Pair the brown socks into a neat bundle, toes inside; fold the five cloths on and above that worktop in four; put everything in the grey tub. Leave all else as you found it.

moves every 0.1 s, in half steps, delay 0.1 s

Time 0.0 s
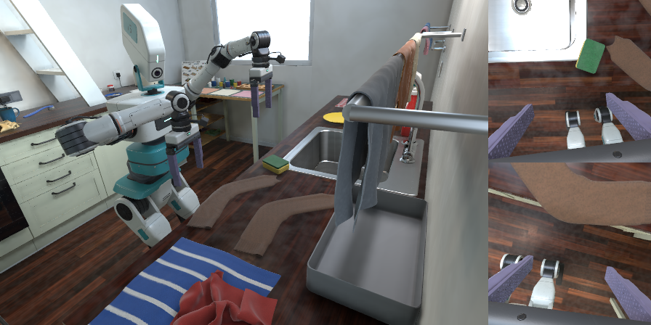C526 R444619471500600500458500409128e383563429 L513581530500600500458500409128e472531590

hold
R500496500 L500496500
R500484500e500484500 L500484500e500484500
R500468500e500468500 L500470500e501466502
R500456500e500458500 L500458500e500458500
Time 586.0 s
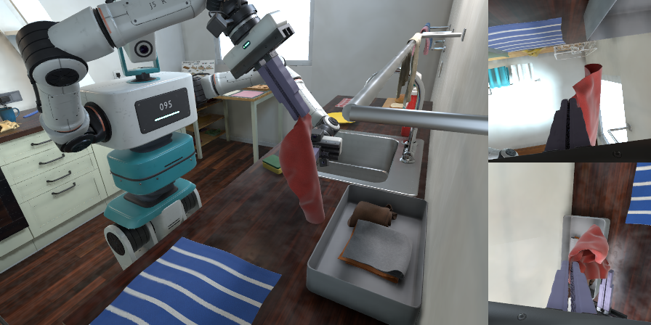C526 R525541379553582479434556550005e419507374 L527581397454509412589500454002e525538513

R490506492498498499500 L507468525511480495500
R488506493498496499500 L507464527513476494500
R485506492498496499500 L507462527513476494500
R488506493498496501500 L504462524513476494500
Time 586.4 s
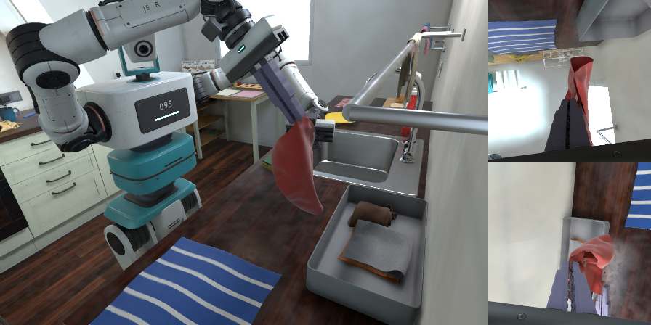C526 R523542378554581479433557548005e417507372 L529574403468517407595501468002e522527525

R488506493496496501500 L504464522512476492500
R486508494494494502500 L503464520511478489500
R485506492494494500500 L503462518511478487500
R487506491496494499500 L502462516510478485500
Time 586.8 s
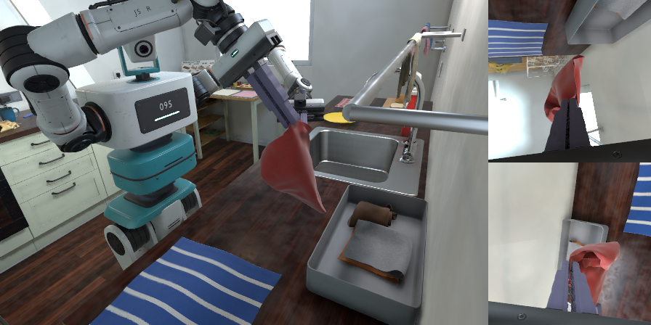C526 R520544376555581478431558543005e413508369 L529566408487528405599497485002e515515536

R485506492496494499500 L500462516512480484500
R486506494494492502500 L500464516512480484500
R486504494494494502500 L499466513510480485500
R488502495496494499500 L499470511509480487500
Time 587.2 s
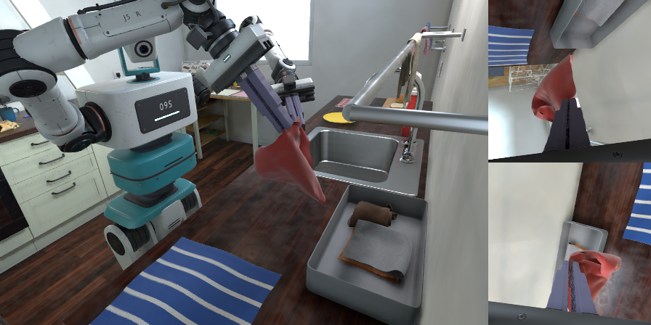C526 R516545375556580478429560537005e409509366 L530557412506536407599486501002e506505541

R493502496496496499500 L500472506506484490500
R493502496498496501535 L499476504504488493500
R496502499498498501500 L501488504505494495500e485486498
R498502499 Le496498501
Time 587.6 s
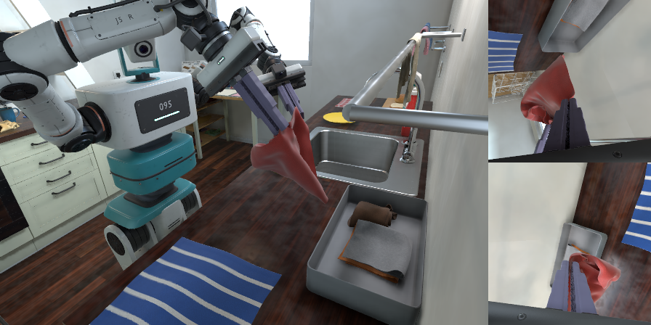C526 R514545374557579478428561532005e407510365 L529551413520540411597477512002e499498542

L500500500e502502501
Le502502501
hold
R500500500
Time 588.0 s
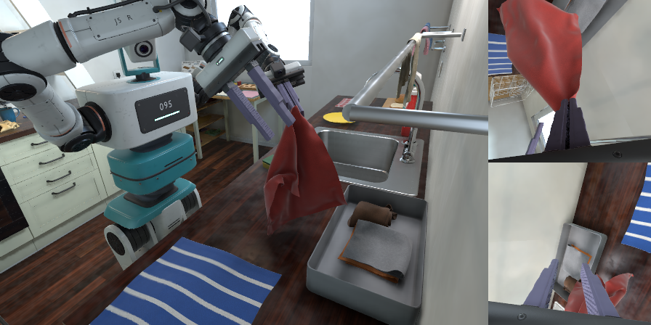C526 R514546373557579477428562532040e406510365 L529551414521541411596476512002e498497542

hold
hold
hold
hold
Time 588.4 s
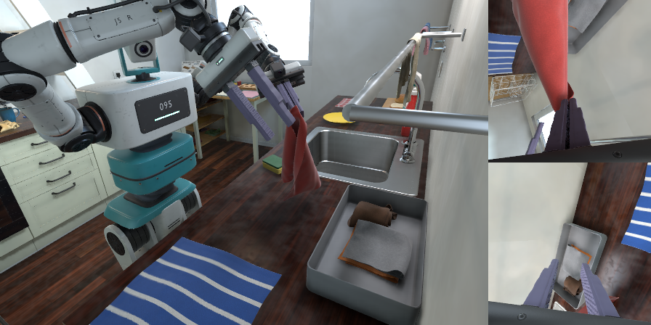C526 R514546373557579477428562532040e406510365 L529551414521541411596476512002e498497542

hold
hold
hold
hold
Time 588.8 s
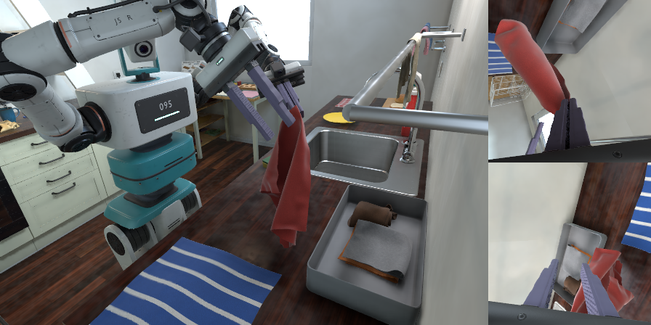C526 R514546373557579477428562532040e407510365 L529551413521541411596476512002e498497542

hold
hold
hold
R491500496496494499500 L500492500503496495500e489490497
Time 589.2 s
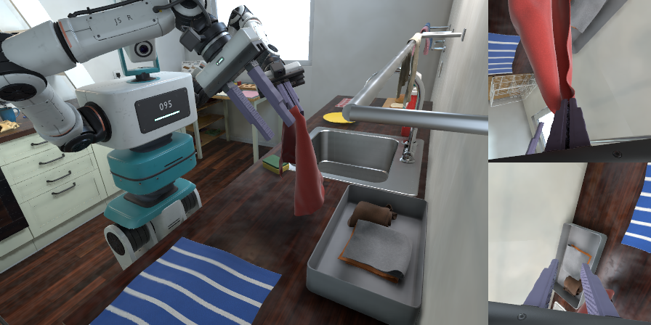C526 R514546373557579477428562532040e407510365 L529551413521541411596476512002e498497542

R481502493492488500500 L500486500508494492500e479480491
R472502487487482499500 L496480499515494488500e476478490
R467504486485478498500 L496478501519492485500e483486492
R465506487483476498500 L497476503521492480500e487490491
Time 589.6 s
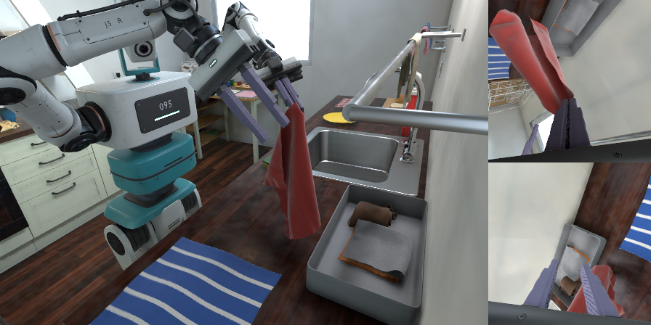C526 R511546372560577477426564522040e402511362 L529548413526545415594470514002e495494540

R465506485479474498500 L499474502523490479500e488488485
R468506488479472498500 L499474502523490479500e485484477
R473508493479472500500 L498476501521490480500e487486475
R479510498481472497500 L498478501518494483500e492492479
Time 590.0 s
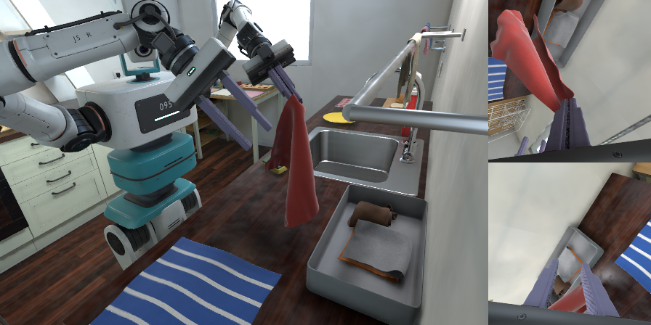C526 R503547369566572479426567497040e391516357 L528543414539554426588454513002e492492537

R486512502480472495500 L498482501517500487500e500498485
R488512503480472495500 L496482501514502492500e505500488
R491514505482470495500 L496484501514504492500e506502490
R491514505482470495500 L496484501514506492500e508504490
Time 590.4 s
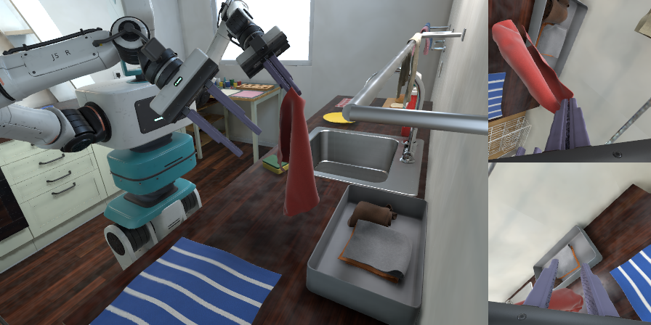C526 R499550369572567483431567471040e383522353 L528539414546559434582444508002e492491533

R491516505482472495500 L496484499512504492500e507504488
R491516507481472493500 L496484501512504492500e506502486
R491518505481470493500 L496486501513504494500e505502486
R493520504482470495500 L496488501513504494500e504502484
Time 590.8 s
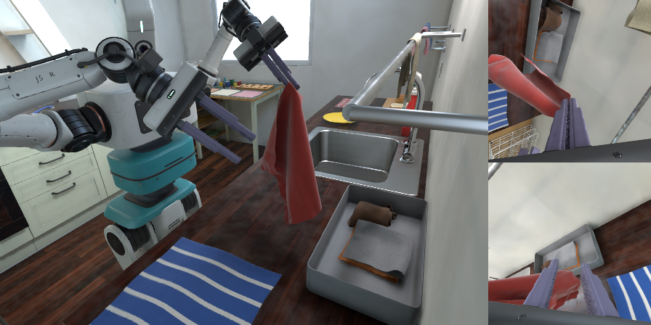C526 R497553370579561490444564447040e376529351 L527535414548563439579439499002e493491531

R493520506482472495500 L496488499514504492500e505502482
R493518506481472493500 L498488499514504492500e505502482
R493518506481472493500 L498490501513504494500e503502482
R493518506482470495500 L498492501512504492500
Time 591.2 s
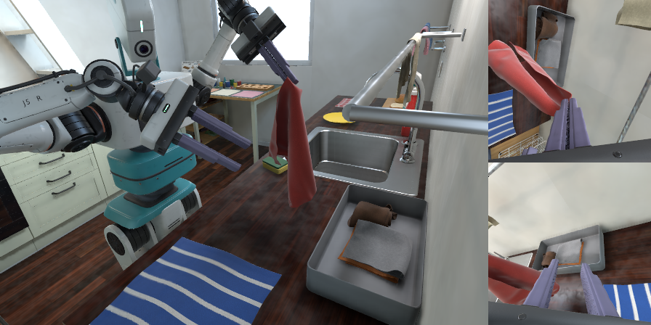C526 R496557371583556500462557428040e370535349 L526532414549567444576436490002e494492527

R494518508482470495500 L498494499512504492500
R493516506481472491500 L498494499513504494500
R496514507478474487500 L499494498511504495500
R496514509478474487500 L497494497509504495500
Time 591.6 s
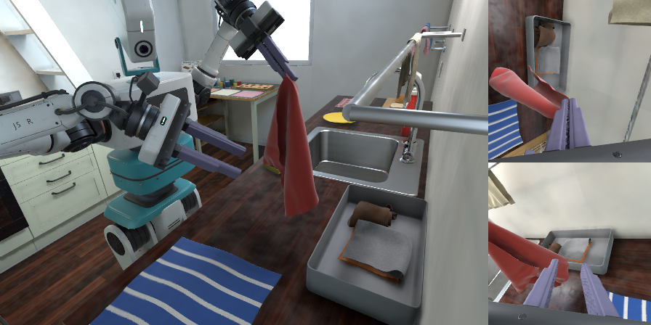C526 R494561373585552511482548414040e365541349 L525531414551570449572434481002e494491523

R497514511480474487500 L498494499507504496500
R497514511480474487500 L499496496509504495500
R497516513480474487500 L499496496509504495500
R497514513480474487500 L499496496509504495500
